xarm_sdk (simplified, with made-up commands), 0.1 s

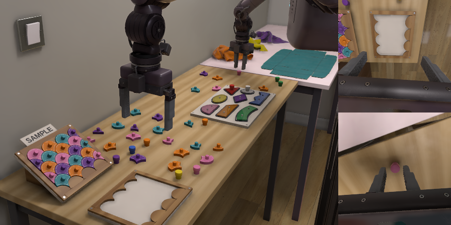R 280 -700 45, 0 0 -100, -86 51 0, 34. L 463 408 235, 0 0 -100, -93 36 0, 110. Base. Camera 251 1197 609, 18 -90 -40, -98 -20 1
right.set_servo_cartesian([279.6, -700.5, 45.3, -179.8, -0.1, -120.8])
right.set_gripper_position(260)
left.set_servo_cartesian([463.0, 407.9, 235.5, -180.0, -0.1, -111.3])
left.set_gripper_position(850)
base.move(0.0, 0.0, 0.0)

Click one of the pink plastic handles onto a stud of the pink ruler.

right.set_servo_cartesian([280.2, -699.8, 30.1, -179.7, -0.2, -120.8])
left.set_servo_cartesian([463.3, 407.8, 235.4, -179.9, -0.2, -111.3])
base.move(0.0, -0.1, 0.0)
